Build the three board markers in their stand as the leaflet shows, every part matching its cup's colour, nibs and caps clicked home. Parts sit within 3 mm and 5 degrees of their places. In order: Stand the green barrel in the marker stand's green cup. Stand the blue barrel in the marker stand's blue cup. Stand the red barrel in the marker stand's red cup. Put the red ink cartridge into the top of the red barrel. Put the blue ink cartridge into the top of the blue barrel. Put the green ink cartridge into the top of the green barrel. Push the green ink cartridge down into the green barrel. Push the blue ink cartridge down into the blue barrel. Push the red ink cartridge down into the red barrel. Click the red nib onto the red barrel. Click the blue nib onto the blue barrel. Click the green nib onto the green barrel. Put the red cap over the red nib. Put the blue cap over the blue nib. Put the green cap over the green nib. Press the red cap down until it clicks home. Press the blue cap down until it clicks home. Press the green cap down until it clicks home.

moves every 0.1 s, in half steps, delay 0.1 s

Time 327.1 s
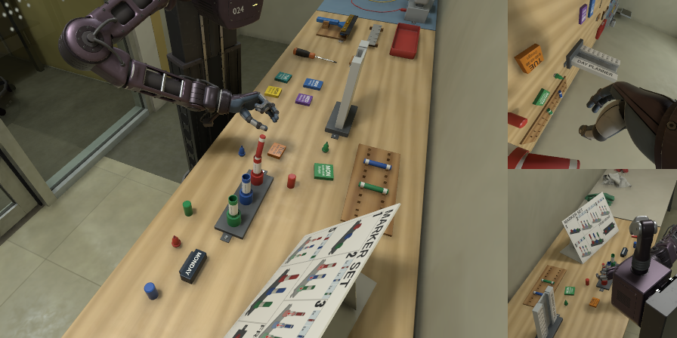C547 R516630419575540447562487578032t512517605i520562605m505561605r492533556l482533550e419574407

R618514545555478532500
R619516519554484534500
R614520491548490538500
R601526470542494542500
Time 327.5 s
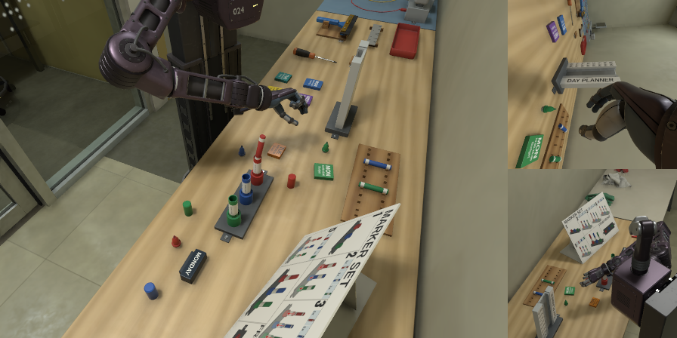C547 R538633429570568478554469578032t512517605i520562605m505561605r492533556l482533550e442577398

R574532449534498547500
R547538436526500551500
R521542425518502553500
R506546420512504554500
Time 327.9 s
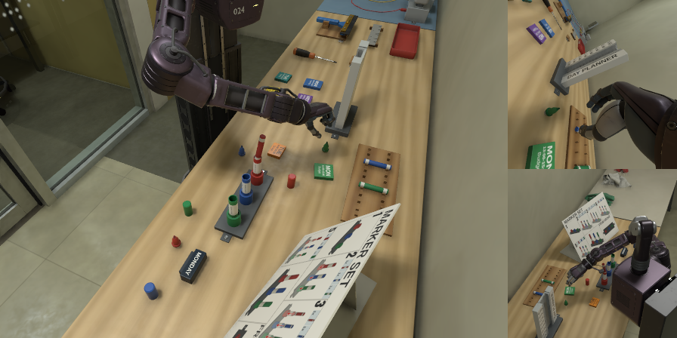C547 R552640422546589500562468572032t512517605i520562605m505561605r492533556l482533550e461578397

R500546420510504552500
R499544426508504548500
R499532442508502538500
R500522462505502526500
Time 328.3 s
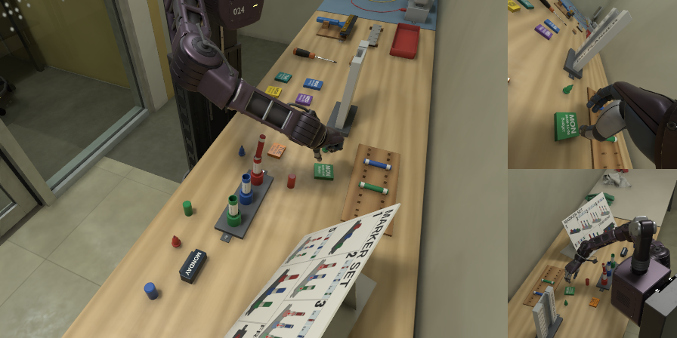C547 R552649407514599507572485568032t512517605i520562605m505561605r492533556l482533550e476576398

R499510482501502514500
hold
R500500500498500502500
R500500502
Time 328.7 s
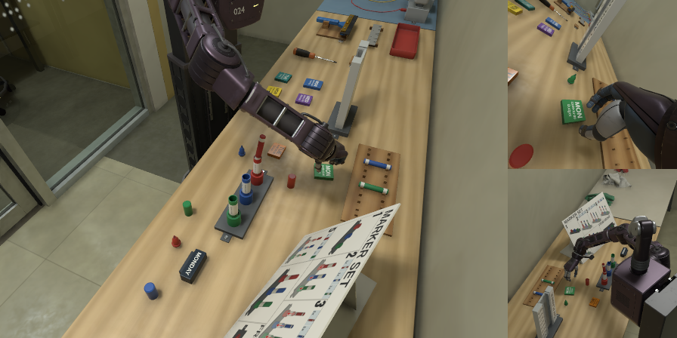C547 R552652402502600510574492567032t512517605i520562605m505561605r492533556l482533550e482578401

hold
hold
hold
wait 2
R498498502
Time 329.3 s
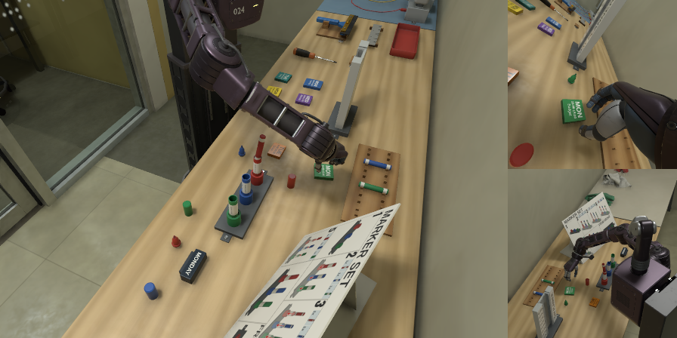C547 R552652401502600509574492567032t512517605i520562605m505561605r492533556l482533550e483578401

hold
hold
hold
B501500501
B503497508
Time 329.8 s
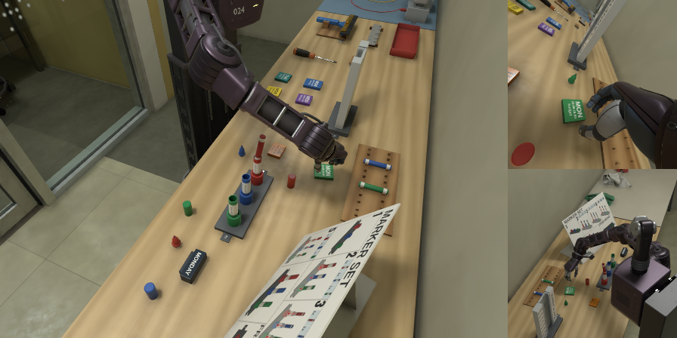C547 R552652401502600509574492567032t512517605i520562605m505561605r492533556l482533550e482578401

B509493522
B515488539
B521485553
B525482564
